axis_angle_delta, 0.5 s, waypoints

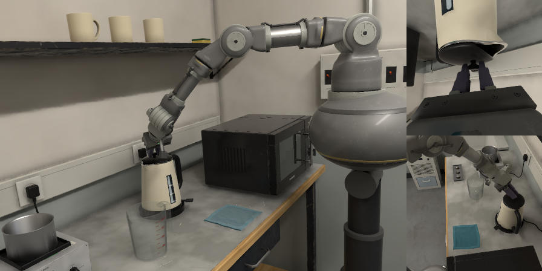R 699 231 245, 63 -39 -67, 46 89 -8, 23. Camera -202 1147 557, 57 -79 -20, -82 -57 -8

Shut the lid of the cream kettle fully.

position: 0.0 -0.1 -0.1; rotation: 1.00 0.06 0.07 4.9; gripper: 4.4
